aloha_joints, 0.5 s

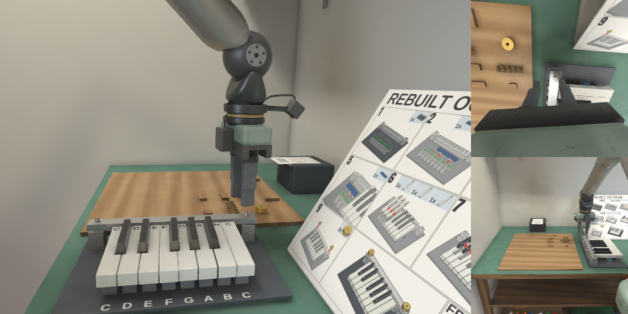R joints 59 30 -18 105 12 47 -1, 184 -482 83, 0 0 -100, -99 -15 0, 37. Torso joints 520. Base. Camera -345 -347 262, 95 -22 -21, -21 -98 4
[1.032, 0.517, -0.315, 1.830, 0.206, 0.822, -0.026, 0.33, 0.520, 0.000, 0.000, 0.000]

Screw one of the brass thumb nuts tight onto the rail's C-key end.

[1.153, 0.563, -0.111, 1.717, 0.072, 0.866, -0.720, 0.33, 0.520, 0.000, 0.000, 0.000]
